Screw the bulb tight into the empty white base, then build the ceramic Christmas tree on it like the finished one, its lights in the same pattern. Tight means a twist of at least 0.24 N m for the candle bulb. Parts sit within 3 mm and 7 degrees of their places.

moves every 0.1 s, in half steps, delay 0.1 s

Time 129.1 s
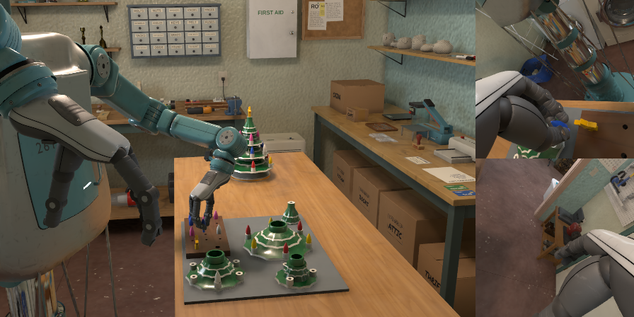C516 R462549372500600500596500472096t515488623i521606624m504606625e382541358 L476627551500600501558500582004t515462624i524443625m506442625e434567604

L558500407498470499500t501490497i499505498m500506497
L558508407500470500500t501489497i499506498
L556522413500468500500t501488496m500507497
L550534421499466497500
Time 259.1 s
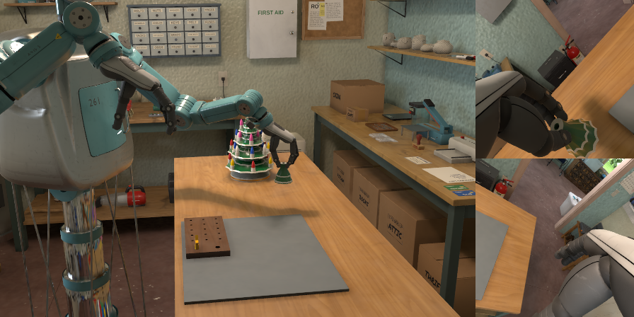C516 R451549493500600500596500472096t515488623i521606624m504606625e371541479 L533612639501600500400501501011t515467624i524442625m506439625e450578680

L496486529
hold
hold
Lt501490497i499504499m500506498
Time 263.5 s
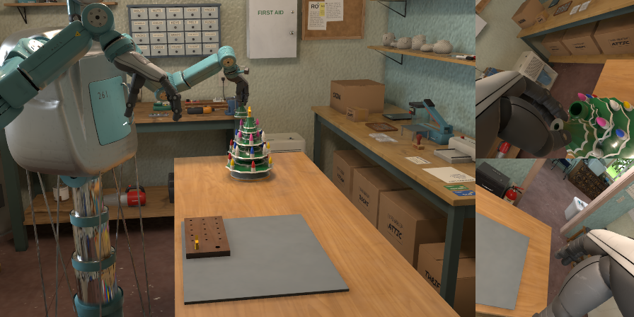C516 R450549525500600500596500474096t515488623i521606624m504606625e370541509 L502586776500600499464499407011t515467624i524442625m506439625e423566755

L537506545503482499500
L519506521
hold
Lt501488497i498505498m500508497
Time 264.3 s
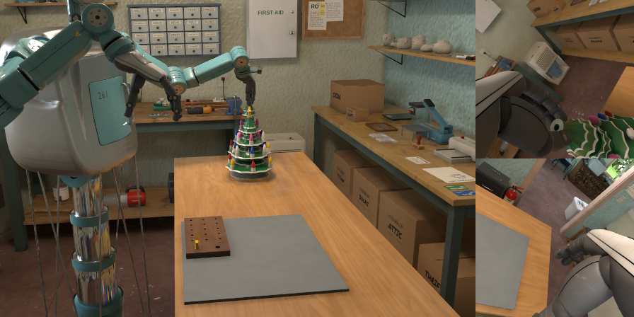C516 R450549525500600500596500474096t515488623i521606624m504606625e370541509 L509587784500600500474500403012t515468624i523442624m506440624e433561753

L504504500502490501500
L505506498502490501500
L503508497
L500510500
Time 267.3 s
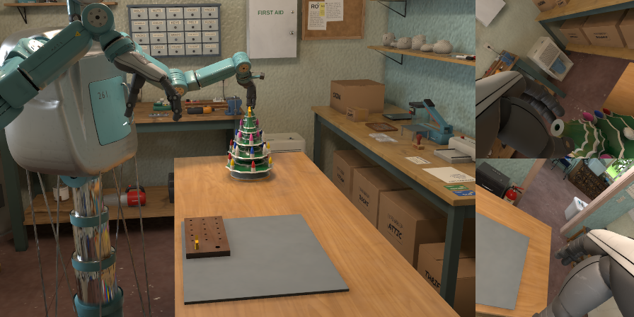C516 R450549525500600500596500474096t515488623i521606624m504606625e370541509 L510591784500600501479501402030t514476624i523431626m506430626e434562751

L482482466500522500500t501495499i500503499m500502499
L467504440500530500500t500498500i500503500m500502500
L457522418500534500500t500498499i500502499m500502499e440536513
L450536404499532502500t500492498i500505499m500505499e437540505
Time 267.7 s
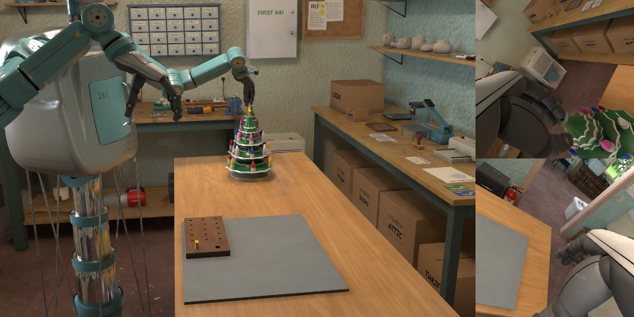C516 R450549525500600500596500474096t515488623i521606624m504606625e370541509 L506587777500600501466501406021t515471624i523435625m506434625e428564754

L447542398497530501500t500499500i500501500m500501500e441542496
L447546396497528501500t500495499i500502499m500502499
L445548395499528502500t500504502i500498501m500499501
L447548396499526502500t500503501
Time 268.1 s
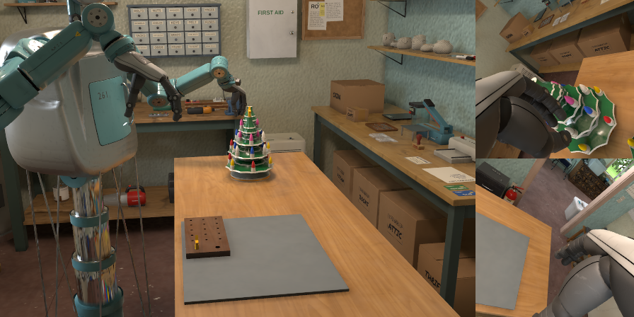C516 R450549525500600500596500474096t515488623i521606624m504606625e371541509 L495596756500600501445501416015t515467623i523438625m506437625e415573753

L447550396497526501500
L449552397498524499500e457526483
L448552399498526499500
L448552399499528502500
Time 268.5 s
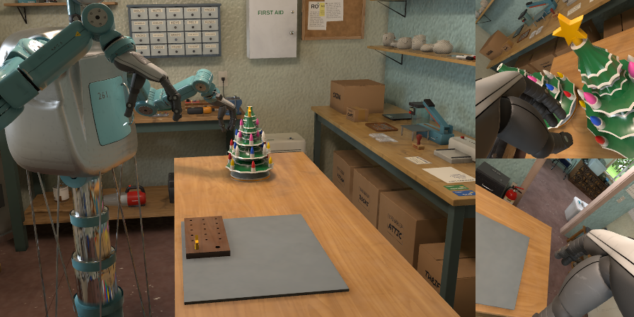C516 R450549525500600500596500474096t515488623i521606624m504606625e371541509 L484606733500600501430501428018t515470624i524436626m506436625e405580749

L448554399499528502500
L451552402497530501500
L452550409497534501500e472510490
L463542429498530499500e479504497
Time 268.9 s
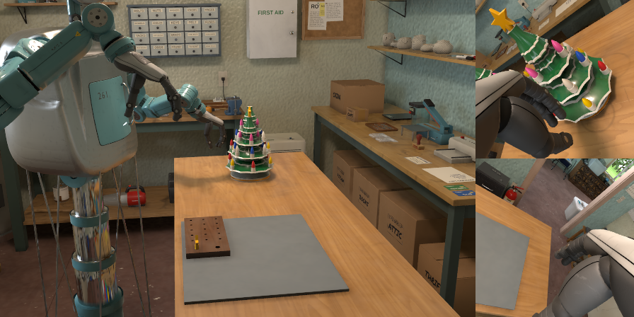C516 R450549525500600500596500474096t515488623i521606624m504606625e371541509 L473617712500600501417501444019t515470624i524436626m506436625e398585745

L475532452500524500500
L487518475
L495508491499504502500
L500502500
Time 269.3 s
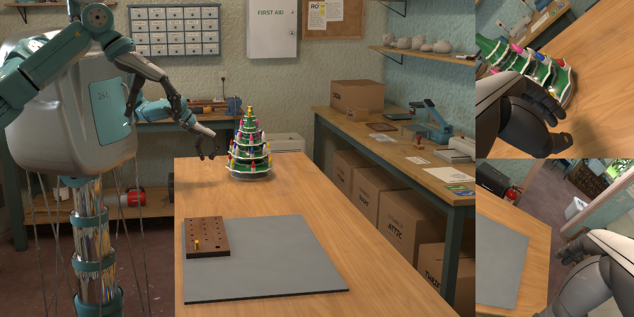C516 R450549525500600500596500474096t515488623i521606624m504606625e371541509 L467624701500600501409501460019t515470624i524436626m506436625e395586744

hold
hold
hold
B501498500
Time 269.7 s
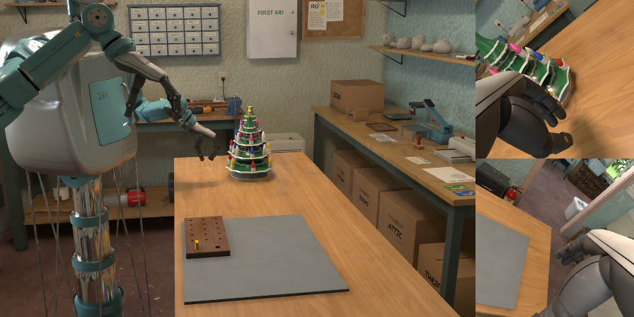C516 R450549525500600500596500474096t515488623i521606624m504606625e371541509 L467624701500600500408500460019t515470624i524436626m506436625e395586744

B503492500
B506485500
B510477500
B513469500
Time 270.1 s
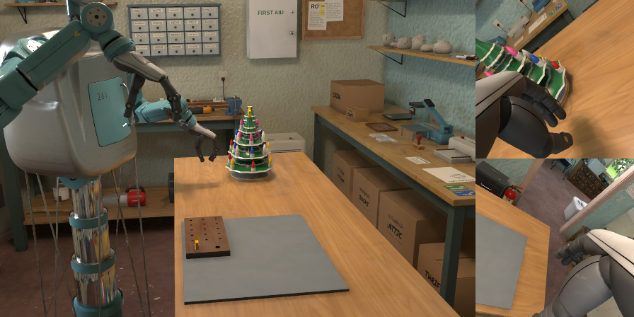C516 R451549521500600500596500474096t515488623i521606624m504606625e371541506 L468624696500600500408500460019t515470624i524436626m506436625e395586741

B515462499
B518456499
B520450500
B522446500
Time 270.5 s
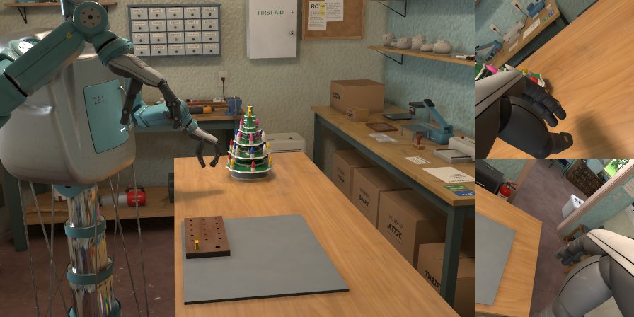C516 R453549501500600500596500474096t515488623i521606624m504606625e373541488 L470624677500600500408500460019t515470624i524436626m506436625e397586723

B523442499
B524440499
B525438500
B526438500
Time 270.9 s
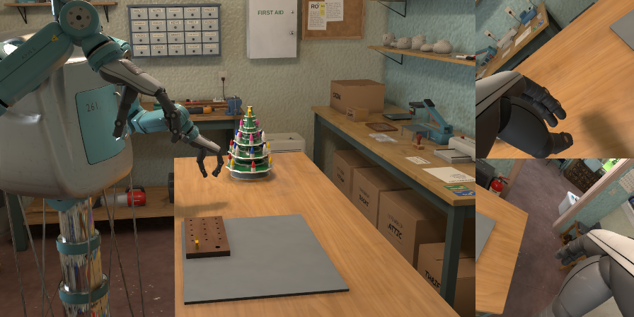C516 R456549472500600500596500473096t515488623i521606624m504606625e376541461 L473624648500600500408500460019t515470624i524436626m506436625e401586695

B525438499
B524439499
B524442500
B523445500
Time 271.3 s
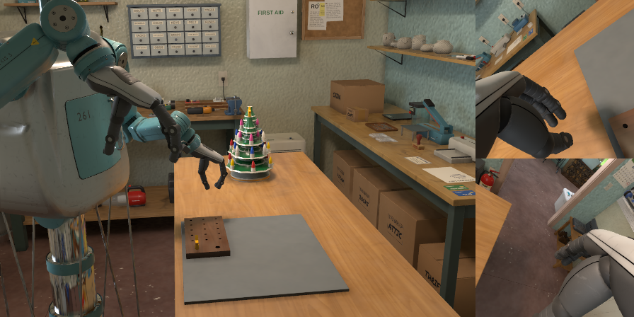C516 R459549442500600500596500473096t515488623i521606624m504606625e379541431 L477624618500600501408500460019t515470624i524436626m506436625e404586665

B521449499
B518455499
B516461500
B513467500
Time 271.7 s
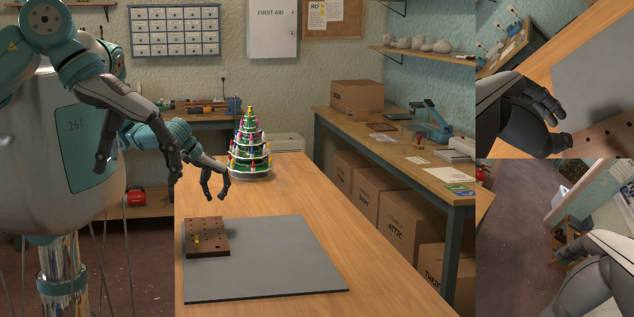C516 R462549418500600500596500473096t515488623i521606624m504606625e382541406 L480624594500600501408500460019t515470624i524436626m506436625e408586640

B510475500
B507482500
B504490500
hold
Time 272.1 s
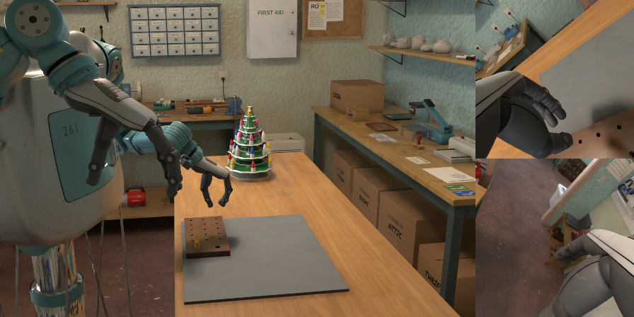C516 R463549407500600500596500473096t515488623i521606624m504606625e383541393 L481624583500600501408500460019t515470624i524436626m506436625e409586628

hold
hold
hold
hold
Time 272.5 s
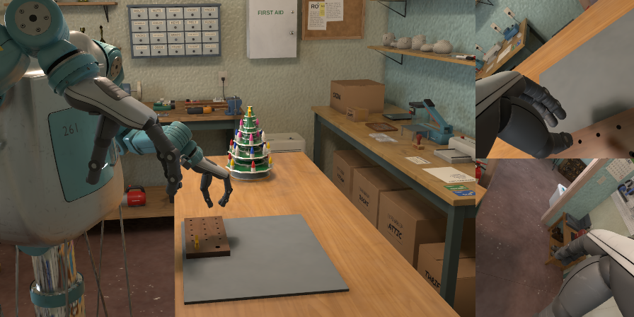C516 R463549408500600500596500473096t515488623i521606624m504606625e383541392 L481624583500600500408500460019t515470624i524436626m506436625e409586627

L491504476500508500500
L480510455500516500500
L472514434500520500500
L467518420500520500500
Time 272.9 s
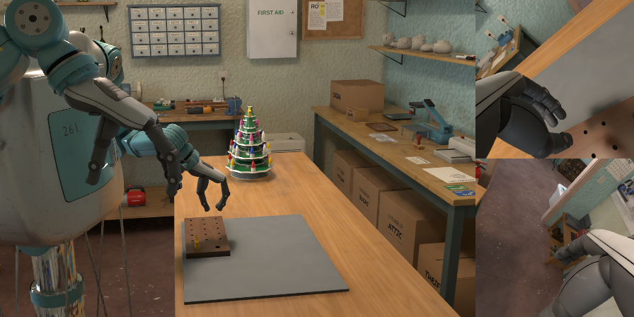C516 R463549408500600500596500473096t515488623i521606624m504606625e383541392 L478626577500600501406500467019t515470624i524436626m506436625e409587625

L465520415500520500500
L465520420498520499500e498520464
L469516435498520499500
L479512454500518500500
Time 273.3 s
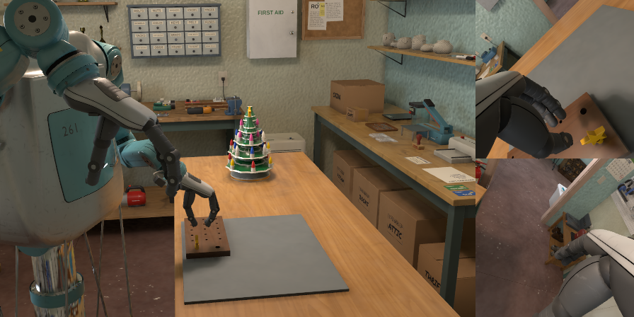C516 R463549407500600500596500473096t515488623i521606624m504606625e383541392 L471630559500600500402500482019t515470624i524436626m506436625e408592617

L489506476
L497502492
hold
hold
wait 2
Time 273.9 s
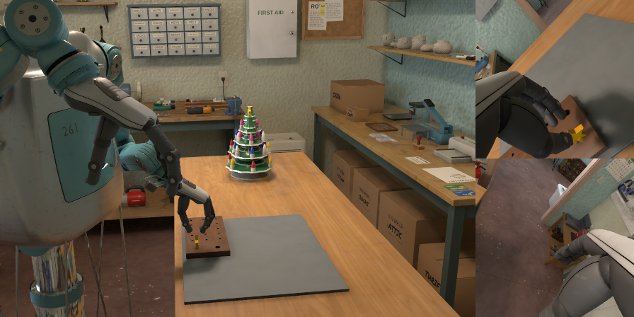C516 R463549407500600500596500473096t515488623i521606624m504606625e383541392 L469631555500600501401500488019t515470624i524436626m506436625e408593615

hold
L499500502
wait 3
L500518500
L502534501
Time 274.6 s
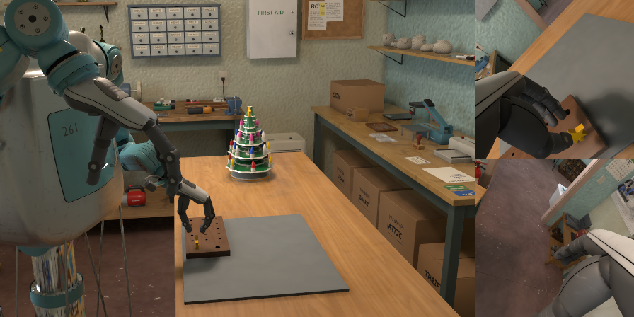C516 R463549407500600500596500473096t515488623i521606624m504606625e383541392 L469631555500600501401500488019t515470624i524436626m506436625e407593615

L500540500
L500538500
L500524500
hold
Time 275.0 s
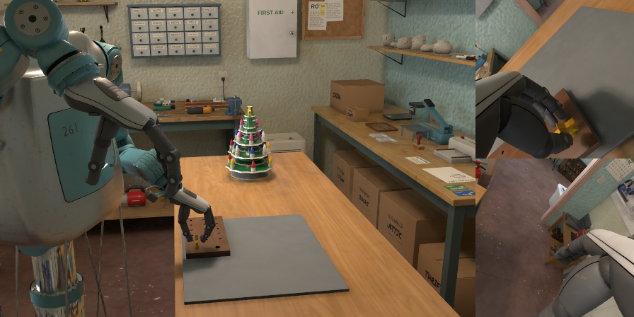C516 R463549407500600500596500473096t515488623i521606624m504606625e383541392 L469639555500600501401500488019t515470624i524436626m506436625e406593615

hold
Lt500497500i500503500m500503500
Lt500495500i500506500m500505500
Lt500495500m500505500
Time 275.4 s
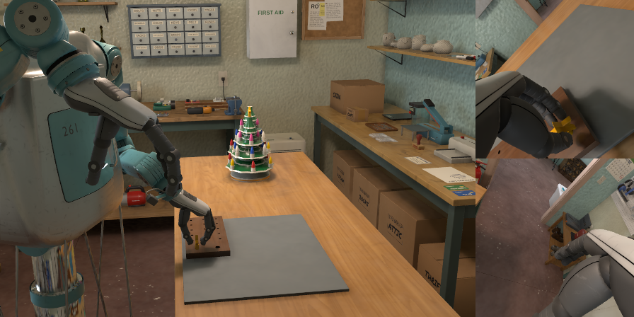C516 R463549407500600500596500473096t515488623i521606624m504606625e383541392 L469640555500600501401500488016t515469624i524438626m506438626e406593615

Lt500495500i500506500m500505500
Lt500496500i500506500m500505500
Lt500496500i500506500m500506500
Lt500499499i500502499m500501499
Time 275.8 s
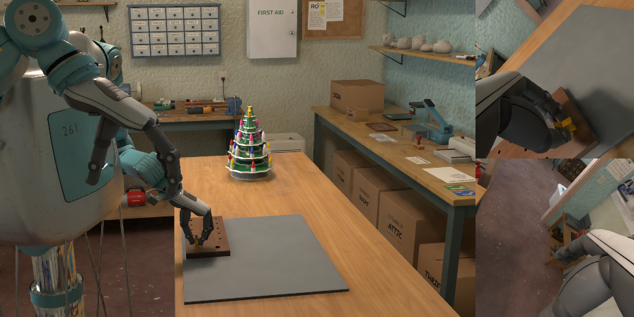C516 R463549407500600500596500473096t515488623i521606624m504606625e383541392 L469639555500600501401500488006t515465625i524444626m506443626e406593615

Lt500494498i499503498m500502498
Lt501488496i499504497m500504497
Lt502485495i499506497m500506497
L500498500t502487496i499506498
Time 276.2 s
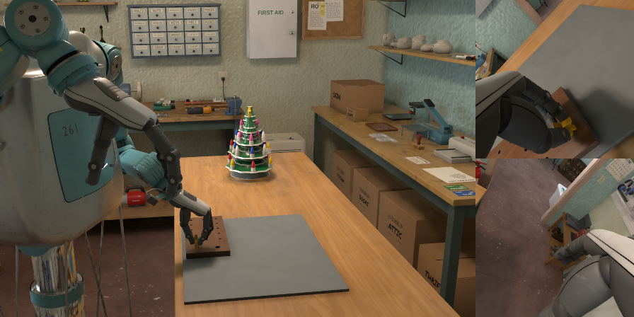C516 R463549407500600500596500473096t515488623i521606624m504606625e383541392 L469640555500600501401500488004t515463624i524445625m507444625e406593615

L500484500
L502466501
L506452501t501488496i498507498
L515446500e526500500
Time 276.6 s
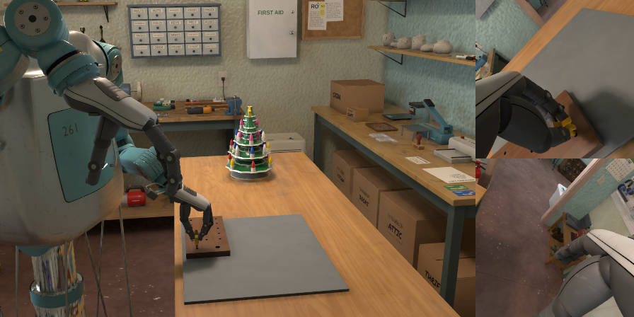C516 R463549407500600500596500473096t515488623i521606624m504606625e383541392 L469635555500600500401500488003t515463624i524445625m507444625e406593615

L525436502
L533428505
L529438504
L522456501
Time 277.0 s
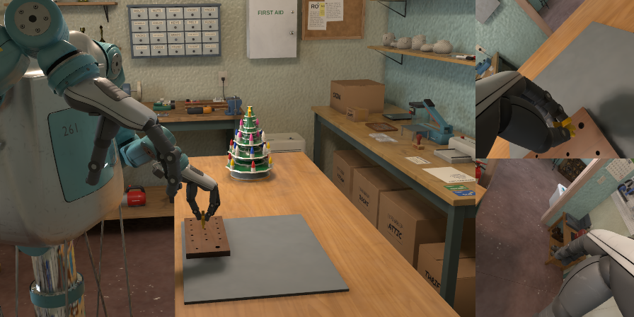C516 R463549407500600500596500473096t515488623i521606624m504606625e383541392 L475621556500600500401500488003t515463624i524445626m507444625e413593614

L513476501
hold
hold
hold
B499502500
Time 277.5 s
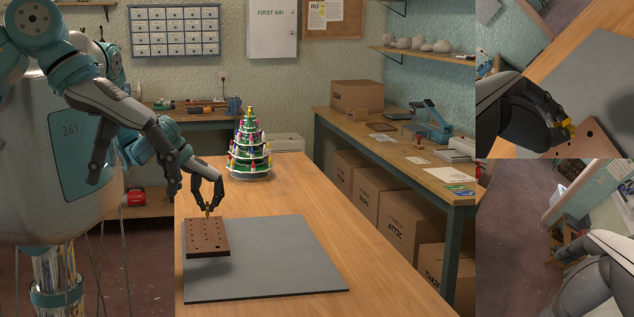C516 R463549407500600500596500473096t515488623i521606624m504606625e383541392 L477617556500600501401500488003t515463624i524445626m507444625e417594612

B497508500
B494516500
B490523500
B487530500
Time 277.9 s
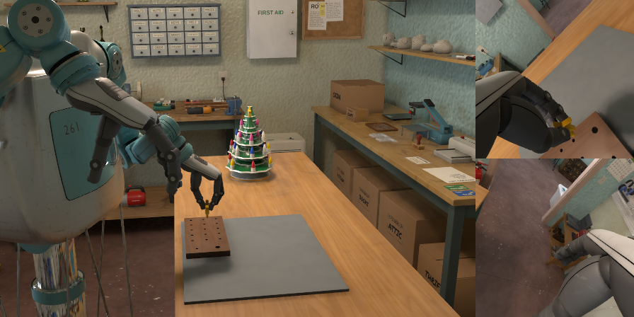C516 R463549412500600500596500473096t515488623i521606624m504606625e383541396 L476617561500600501401500488003t515463624i524445626m507444625e416594616

B484538500
B482544501
B480549501
B478553500
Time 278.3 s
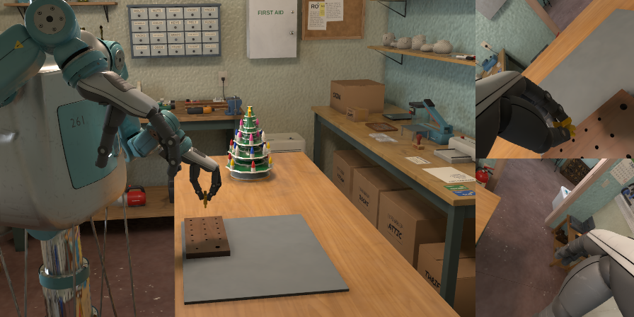C516 R460549431500600500596500473096t515488623i521606624m504606625e381541414 L474617580500600501401500487003t515463624i524445626m507444625e414594633

B476557500
B475560500
B474562501
B474562501
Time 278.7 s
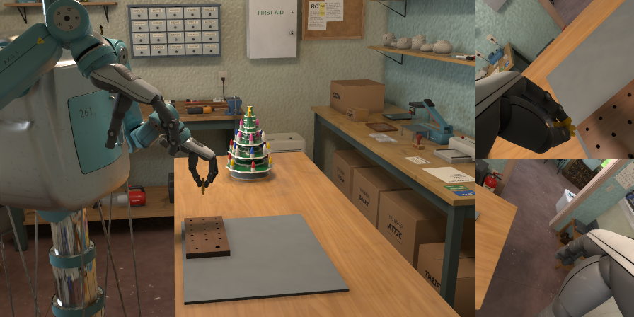C516 R457549460500600500596500473096t515488623i521606624m504606625e378541441 L470617608500600501401500487003t515463624i524445626m507444625e411594661

Lt502488496 B474562500
B475561500
B476558500
B477555501
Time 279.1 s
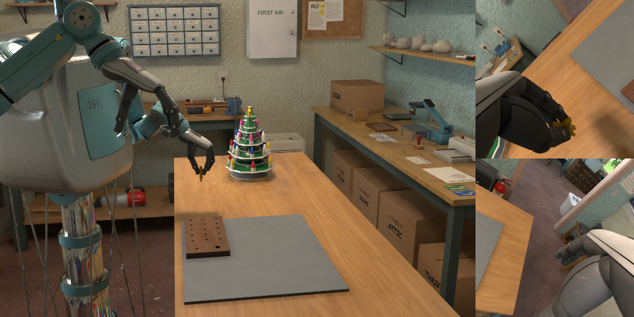C516 R453549490500600500596500473096t515488623i521606624m504606625e374541471 L467617639500600500401500487003t515463624i524445626m507444625e407594691

B479551501
B481546500
B483540500
B486534500
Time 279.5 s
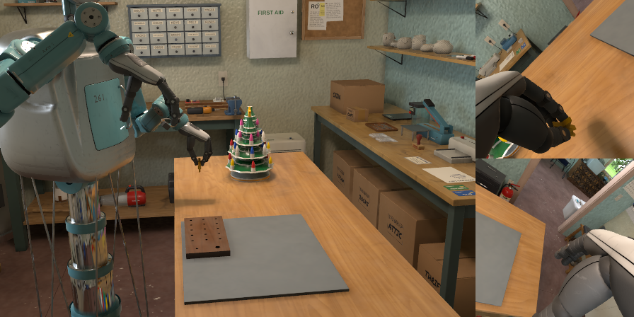C516 R451549514500600500596500473096t515488623i521606624m504606625e371541496 L464617663500600500401500487003t515463624i524445626m507444625e404594716

B489527500
B492519500
B495511500
hold
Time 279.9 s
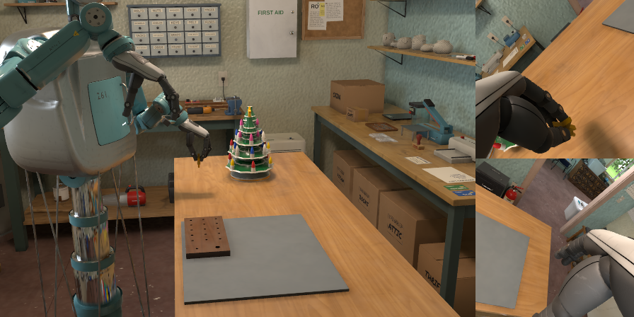C516 R449549526500600500596500474096t515488623i521606624m504606625e369541509 L462617675500600500401500487003t515463624i524445626m507444625e402594729

hold
hold
hold
L499500502
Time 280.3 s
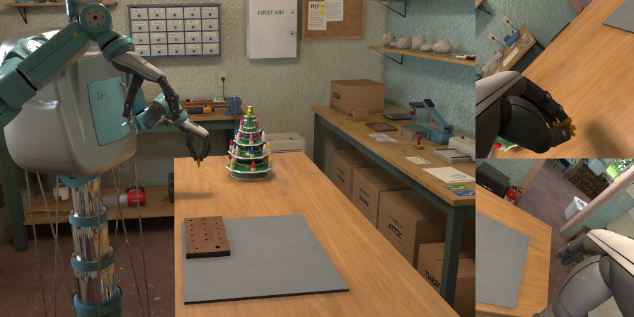C516 R449549525500600500596500474096t515488623i521606624m504606625e369541510 L462617674500600501401500487003t515463624i524445626m507444625e402594730

hold
hold
L502498501
L511492516
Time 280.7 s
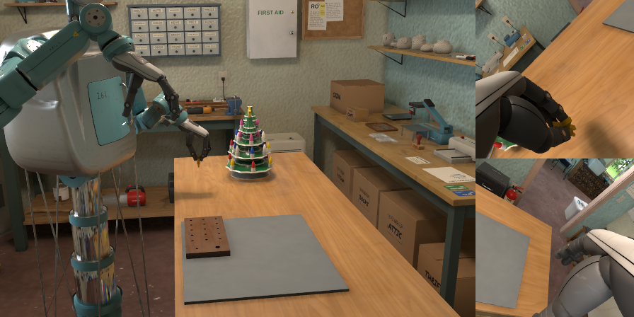C516 R449549526500600500596500474096t515488623i521606624m504606625e369541510 L462617674500600501401500487003t515463624i524445626m507444625e402594730

L522484534500502500500
L533474565
L541466590
L544460604
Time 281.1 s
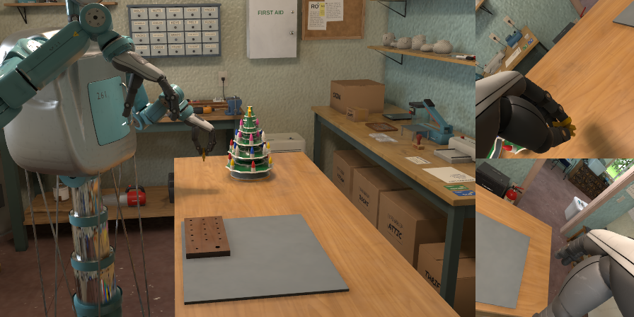C516 R449549526500600500596500474096t515488623i521606624m504606625e369541510 L467612685500600500401500488003t515463624i524445626m507444625e403591736

L544460609
L546460610t503487496
L546460610500498500500
L546460610
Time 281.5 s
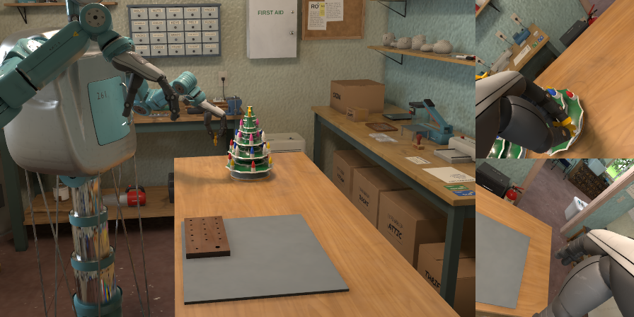C516 R449549526500600500596500474096t515488623i521606624m504606625e369541510 L477604708500600500401500488003t516463624i524445626m507444625e402580751

L546460610
L546460610
L546462610
L547462608
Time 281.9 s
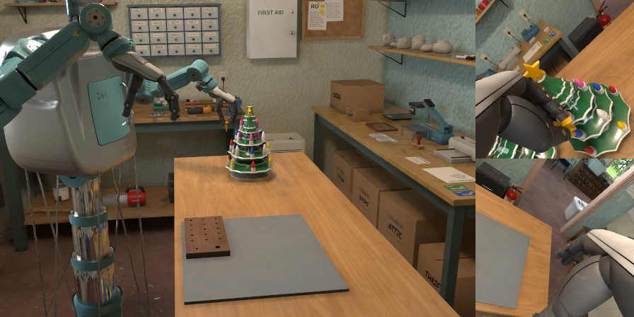C516 R449549526500600500596500474096t515488623i521606624m504606625e369541510 L487595731500600500401500488003t516463624i524445626m507444625e401570760

L546462610
L546462610
L546464610
L546466610e533452519
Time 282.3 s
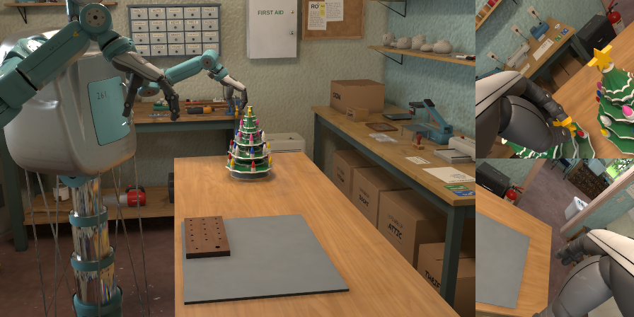C516 R449549526500600500596500474096t515488623i521606624m504606625e369541510 L497587754500600500401500488003t516463624i524445626m507444625e405563764

L545466607
L541470601
L538478588
L528492565
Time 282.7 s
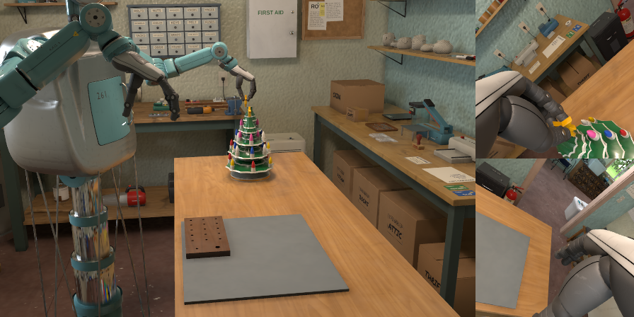C516 R449549526500600500596500474096t515488623i521606624m504606625e369541510 L506581776500600500401500488003t516463624i524445626m507444625e412553768

L517504542
L506506520
hold
hold
